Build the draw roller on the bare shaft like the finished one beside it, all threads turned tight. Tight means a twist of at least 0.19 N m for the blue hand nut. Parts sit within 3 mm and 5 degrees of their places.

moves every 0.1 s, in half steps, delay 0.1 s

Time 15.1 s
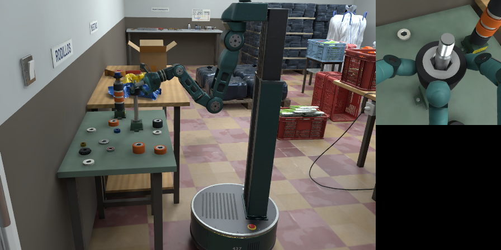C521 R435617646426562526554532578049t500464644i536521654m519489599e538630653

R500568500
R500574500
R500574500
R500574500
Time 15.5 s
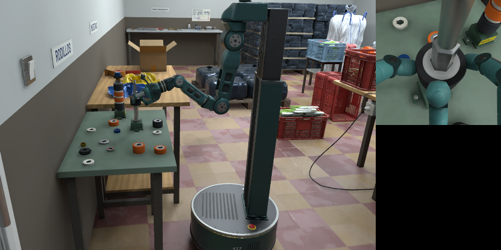C521 R435632646426562526554532578049t500464644i536521654m519489599e547632654

R500568500
R500560500
R500546500
R500528500
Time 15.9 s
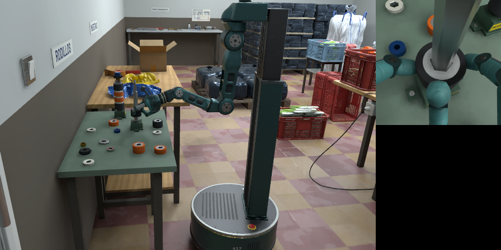C521 R435647646426562526554532578049t500464644i536521654m519489599e551632655

R501514502
R500504500
R500500500499500498500
hold
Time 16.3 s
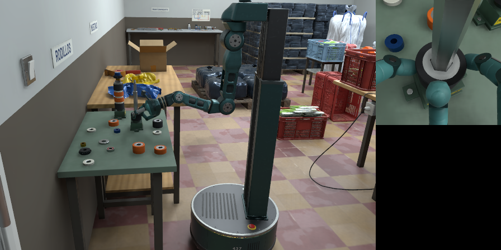C521 R435649646426562526554532578049t500464644i536521654m519489599e551632655

hold
Rt500490502i505503500
Rt500485504i505503499
Rt500484503i504502498
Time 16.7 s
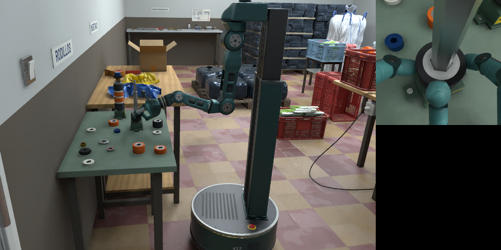C521 R435649646426562525554532578054t500460645i538522654m519489599e551632655

Rt500493501i503502498
Rt500502500i501500499
Rt500505499
hold
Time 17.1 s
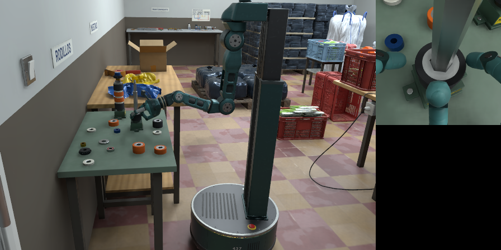C521 R435649646426562525554532578062t500451647i541524652m519489599e551632655

Rt500502499
Rt500502499
Rt500502499
Rt500502499
hold
R503498501
R514490498
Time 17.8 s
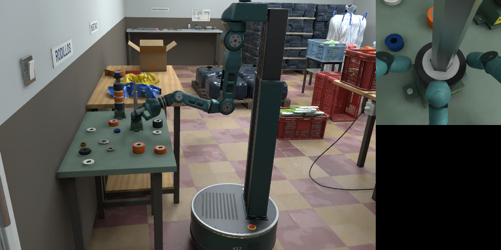C521 R435649646426562525554532578059t500456645i541524652m519489599e551632655

R530482498
R542472497
R551468493
R558480484500500496500
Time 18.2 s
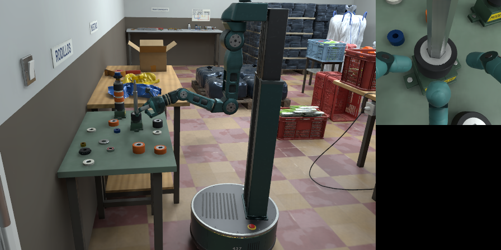C521 R444644645426562525554532578059t500456645i541524652m519489599e558632656

R564496471502498488500
R568510456501498482500
R570518446500500480500
R566520446498502481500
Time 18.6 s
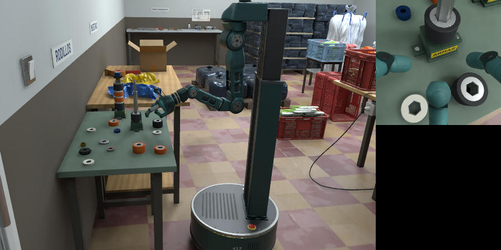C521 R459645636433570525556525579059t500456645i541524652m519489599e565631659

R559518451497502484500
R547514462497500488500
R533510475498500490500
R516506487
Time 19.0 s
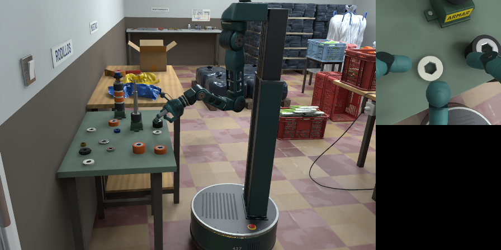C521 R470649628440576525559521578059t500456645i541524652m519489599e566631663

hold
hold
hold
R494514501
R487528501
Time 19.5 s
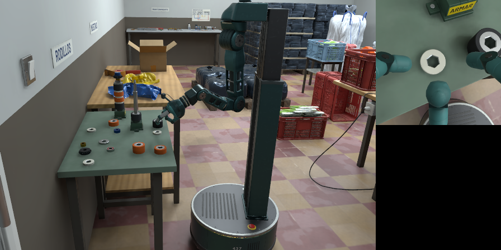C521 R470649627441577525559521578059t500456645i541524652m519489599e565631662

R482540503
R479548502
R484548503
R492540501
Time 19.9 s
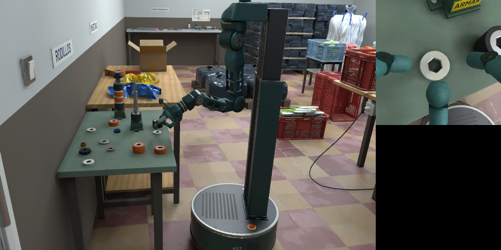C521 R466659628441577525559520578059t500456645i541524652m519489599e565631662

R496532502
R500526500
R500516500
hold
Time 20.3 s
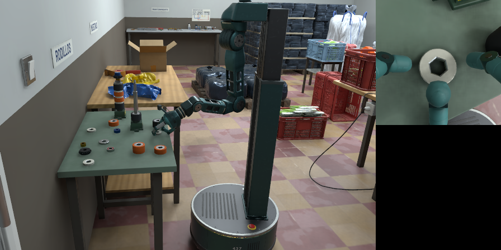C521 R465665628441577525559521578058t500456645i541524652m519489599e566631662

Rt500501499
hold
Rt500497500i494496500
Rt500500501i496498502
Rt500512499i496498502
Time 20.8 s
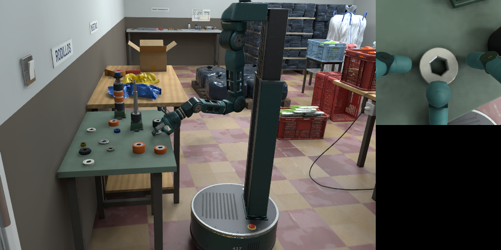C521 R465665628441577525559521578057t500456644i538522652m519489599e566631662

Ri496498501
Rt500511498i495497501
Ri494497500
Ri494497500
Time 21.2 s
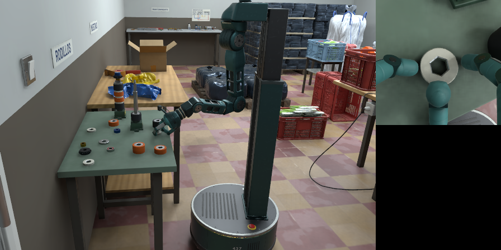C521 R465665628440577524559521578047t500466643i534520654m519489599e566631662

Ri494496500
Ri494496500
Rt500503499
Rt500505499i493496499
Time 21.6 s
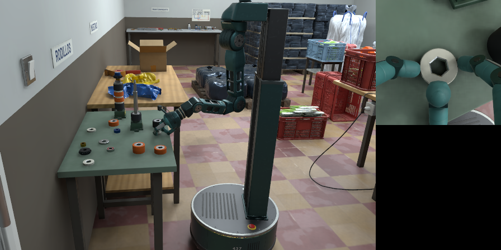C521 R465665628440576525559521578043t500468642i531518655m519489599e566631662

Rt500506499
Rt500506499
hold
R500502500i492496498
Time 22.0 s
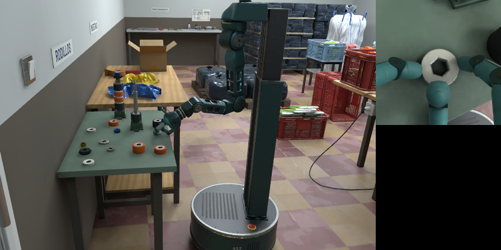C521 R465664628440576525559521578041t500470642i531518655m519489599e566631662

R500490500i492496498
R500472500t500504499i492497498
R498446501i491497498
R496430500i491497498
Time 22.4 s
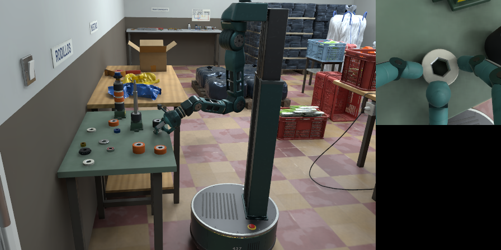C521 R465661628441577525559520578041t500470643i531518655m519489599e565631661

R485416500502502499500i491497498
R471408499i491497498
R466404502501502497500t500503499i490497498
R464406502
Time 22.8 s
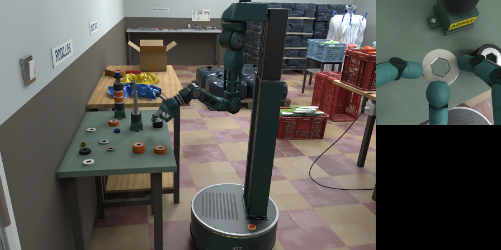C521 R461642628442577525560520578041t500470643i531518655m519489599e554632655

R465406504
R464404507501500502500
R465404509
R467404510499500503500
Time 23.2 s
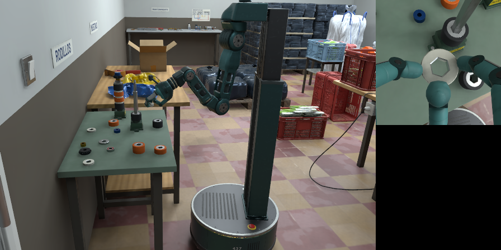C521 R452619629441577526560520578041t500470643i530517655m519489599e535629646

R470404511499496503500
R472404516501494502500
R471410528504492500500
R466420538506488499500
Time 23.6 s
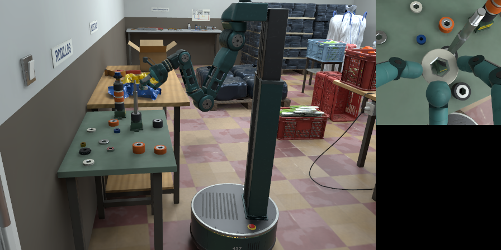C521 R447600632439576524557521580041t500470643i530517655m519489599e513620641

R459448552504490498500
R455478558499492498500
R463502551495494498500
R476510534493498499500
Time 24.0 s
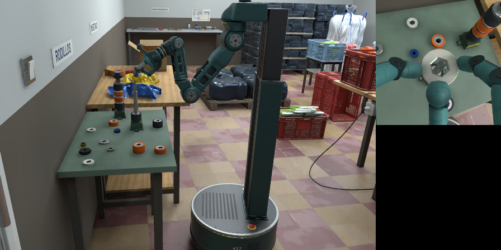C521 R437592644439576520551519584041t500470643i530517655m519489599e502613650

R489510515
R497504503498500501500
hold
hold
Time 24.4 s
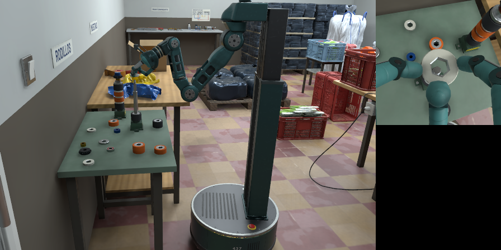C521 R436593646439577518551521584041t500470643i530517655m519489599e502614652

R501510502500496500500
R501520502500494500500
R501530502500494500500
R501536502
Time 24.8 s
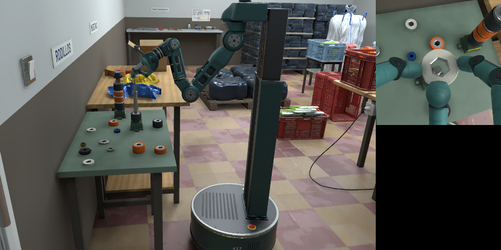C521 R436596646438577516548521585041t500470643i530517655m519489599e506617653

R500546500498498501500
R500556500
R500556500500498500500
R501548502
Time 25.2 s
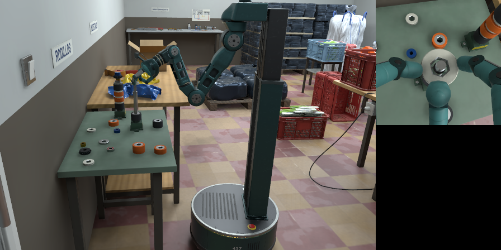C521 R436606646438577515547522585041t500470643i530517655m519489599e515622654

R501536502
R500526500
R499524498500500504500
R499528498499500509500
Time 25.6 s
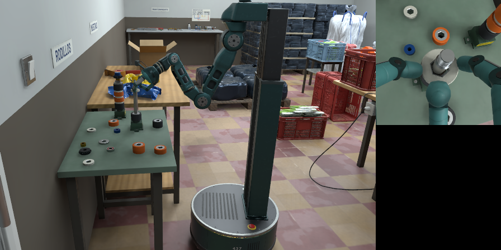C521 R436614646437576514546522586041t500470643i530517655m519489599e522625654

R500536500498500516500
R500542500498500520500
R500546500498500520500
R500548500499500518500
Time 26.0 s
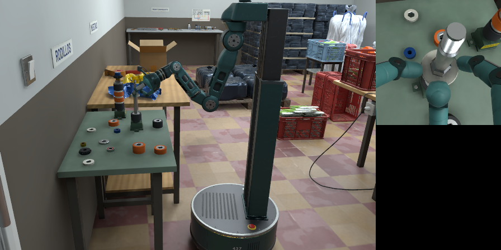C521 R435623646428568513543529585041t500470643i530517655m519489599e536630655

R500560500
R500570500
R500568500
R500558500
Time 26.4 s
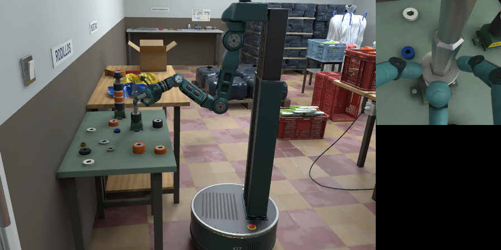C521 R435635646425565513542531585041t500470643i530517655m519489599e546631655

R500544500
R500530500
R500516500
hold
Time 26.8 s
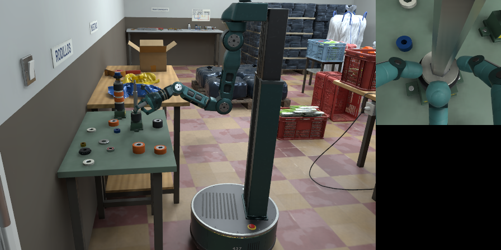C521 R435643646425565513542531585041t500470643i530517655m519489599e549632655

R500502500500500500500
hold
Rt500490502i507504501
Rt500485505i505503500
Rt500485505i504502499
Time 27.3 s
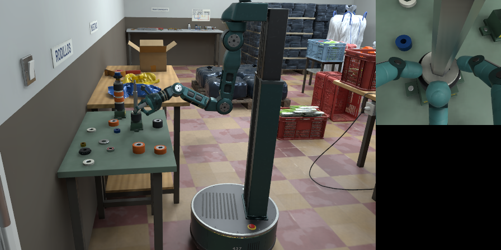C521 R435644646425565514542531585045t500465644i532519656m519489599e549632655

R500498500t500486503i504502499
Rt500493501i504502499
Rt500498499i504502498
R500500500t500502499i504502498
